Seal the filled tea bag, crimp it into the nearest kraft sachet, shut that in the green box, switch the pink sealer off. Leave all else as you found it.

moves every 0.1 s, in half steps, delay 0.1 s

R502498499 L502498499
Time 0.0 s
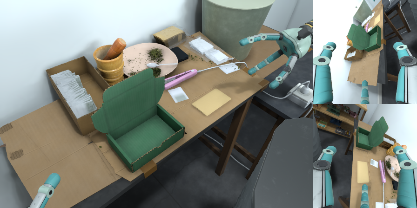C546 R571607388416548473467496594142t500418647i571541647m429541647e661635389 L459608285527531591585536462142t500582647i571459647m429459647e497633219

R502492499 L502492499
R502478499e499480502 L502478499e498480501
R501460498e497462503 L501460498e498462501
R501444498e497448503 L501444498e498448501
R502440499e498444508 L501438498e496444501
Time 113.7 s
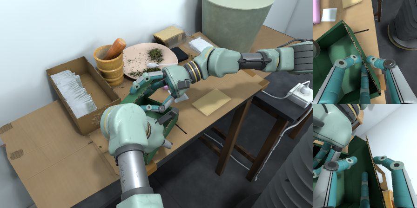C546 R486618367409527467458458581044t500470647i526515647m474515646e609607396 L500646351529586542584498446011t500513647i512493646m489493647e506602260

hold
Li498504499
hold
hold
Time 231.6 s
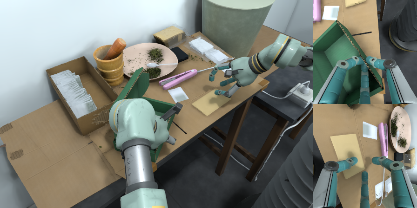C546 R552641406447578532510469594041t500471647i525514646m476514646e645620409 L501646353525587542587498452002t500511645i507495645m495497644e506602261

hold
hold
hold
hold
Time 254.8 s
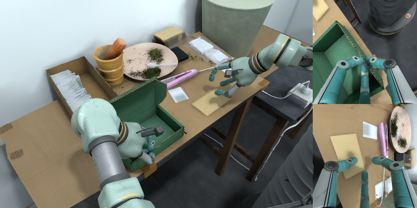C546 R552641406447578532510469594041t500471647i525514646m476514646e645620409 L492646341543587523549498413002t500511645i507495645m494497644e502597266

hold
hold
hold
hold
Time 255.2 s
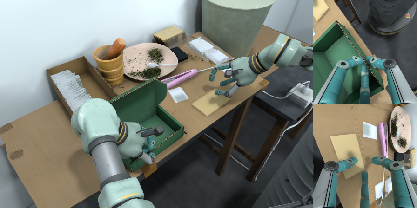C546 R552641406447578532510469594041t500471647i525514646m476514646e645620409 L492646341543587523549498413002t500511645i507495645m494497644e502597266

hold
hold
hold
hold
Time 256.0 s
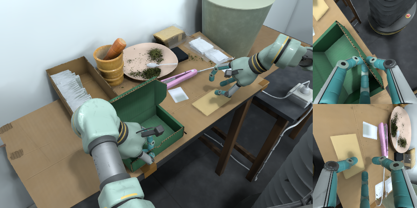C546 R552641406447578532510469594041t500471647i525514646m476514646e645620409 L492646341543587523549498413002t500511645i507495645m494497644e502597266

hold
hold
hold
hold
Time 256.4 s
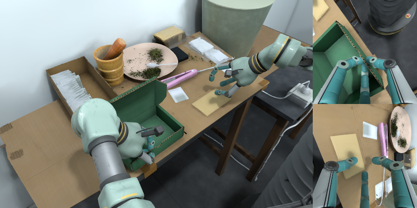C546 R552641406447578532510469594041t500471647i525514646m476514646e645620409 L492646341543587523549498413002t500511645i507495645m494497644e502597266

hold
hold
hold
hold
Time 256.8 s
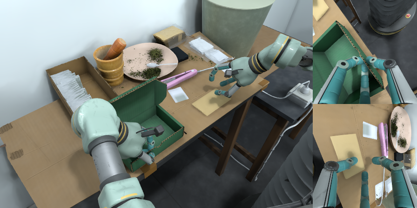C546 R552641406447578532510469594041t500471647i525514646m476514646e645620409 L492646341543587523549498413002t500511645i507495645m494497644e502597266

hold
hold
hold
hold
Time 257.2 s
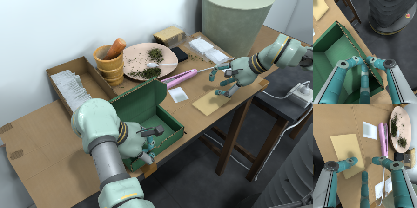C546 R552641406447578532510469594041t500471647i525514646m476514646e645620409 L492646341543587523549498413002t500511645i507495645m494497644e502597266

hold
hold
hold
hold
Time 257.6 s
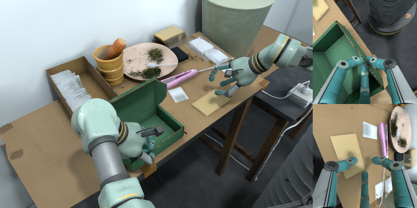C546 R552641406447578532510469594041t500471647i525514646m476514646e645620409 L492646341543587523549498413002t500511645i507495645m494497644e502597266

hold
hold
hold
hold
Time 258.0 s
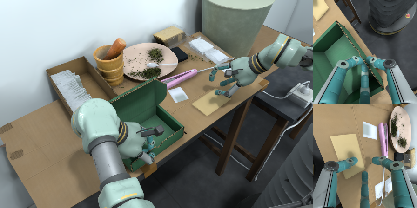C546 R552641406447578532510469594041t500471647i525514646m476514646e645620409 L492646341543587523549498413002t500511645i507495645m494497644e502597266

hold
hold
hold
hold
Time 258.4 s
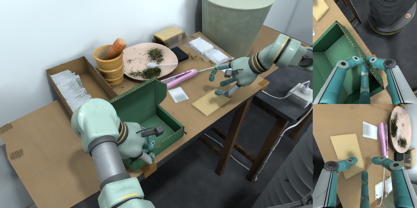C546 R552641406447578532510469594041t500471647i525514646m476514646e645620409 L492646341543587523549498413002t500511645i507495645m494497644e502597266

hold
hold
hold
hold
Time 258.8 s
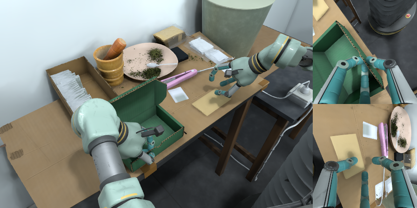C546 R552641406447578532510469594041t500471647i525514646m476514646e645620409 L492646341543587523549498413002t500511645i507495645m494497644e502597266

hold
hold
hold
hold
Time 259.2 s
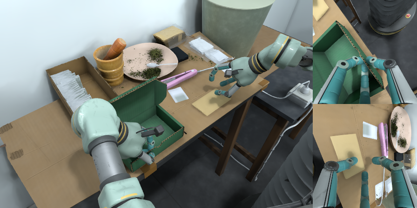C546 R552641406447578532510469594041t500471647i525514646m476514646e645620409 L492646341543587523549498413002t500511645i507495645m494497644e502597266

hold
hold
hold
hold
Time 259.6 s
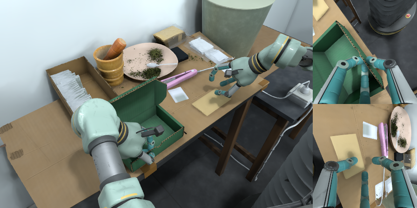C546 R552641406447578532510469594041t500471647i525514646m476514646e645620409 L492646341543587523549498413002t500511645i507495645m494497644e502597266

hold
hold
hold
hold
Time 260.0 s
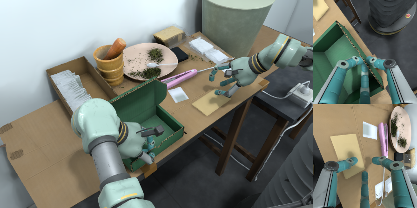C546 R552641406447578532510469594041t500471647i525514646m476514646e645620409 L492646341543587523549498413002t500511645i507495645m494497644e502597266

hold
hold
hold
hold
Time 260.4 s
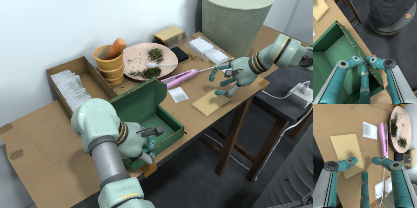C546 R552641406447578532510469594041t500471647i525514646m476514646e645620409 L492646341543587523549498413002t500511645i507495645m494497644e502597266

hold
hold
hold
hold
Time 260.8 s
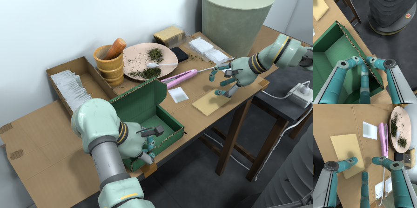C546 R552641406447578532510469594041t500471647i525514646m476514646e645620409 L492646341543587523549498413002t500511645i507495645m494497644e502597266

hold
hold
hold
hold
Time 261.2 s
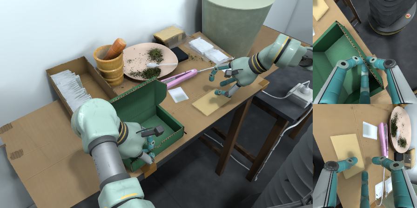C546 R552641406447578532510469594041t500471647i525514646m476514646e645620409 L492646341543587523549498413002t500511645i507495645m494497644e502597266

hold
hold
hold
hold
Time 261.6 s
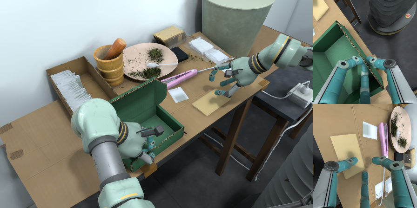C546 R552641406447578532510469594041t500471647i525514646m476514646e645620409 L492646341543587523549498413002t500511645i507495645m494497644e502597266

hold
hold
hold
hold
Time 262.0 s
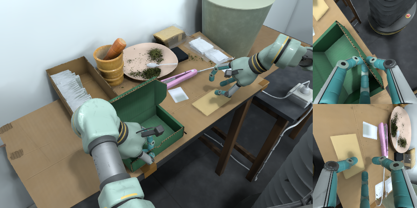C546 R552641406447578532510469594041t500471647i525514646m476514646e645620409 L492646341543587523549498413002t500511645i507495645m494497644e502597266

hold
hold
hold
hold
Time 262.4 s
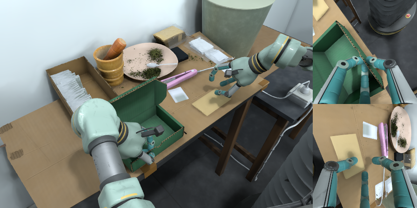C546 R552641406447578532510469594041t500471647i525514646m476514646e645620409 L492646341543587523549498413002t500511645i507495645m494497644e502597266

hold
hold
hold
hold
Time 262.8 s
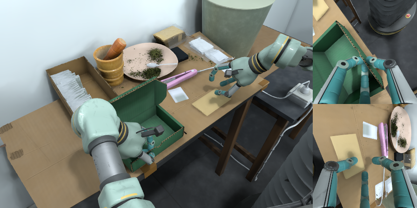C546 R552641406447578532510469594041t500471647i525514646m476514646e645620409 L492646341543587523549498413002t500511645i507495645m494497644e502597266

hold
hold
hold
hold
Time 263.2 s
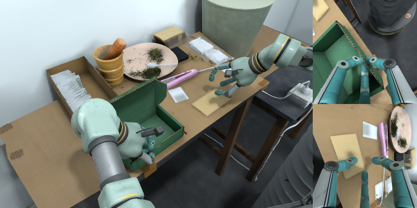C546 R552641406447578532510469594041t500471647i525514646m476514646e645620409 L492646341543587523549498413002t500511645i507495645m494497644e502597266

hold
hold
hold
hold
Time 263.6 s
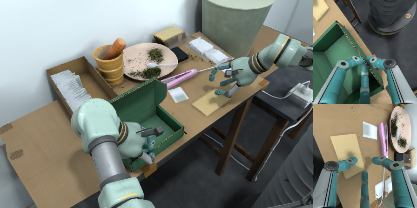C546 R552641406447578532510469594041t500471647i525514646m476514646e645620409 L492646341543587523549498413002t500511645i507495645m494497644e502597266

hold
hold
hold
hold
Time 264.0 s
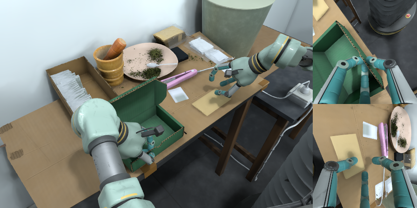C546 R552641406447578532510469594041t500471647i525514646m476514646e645620409 L492646341543587523549498413002t500511645i507495645m494497644e502597266

hold
hold
hold
hold
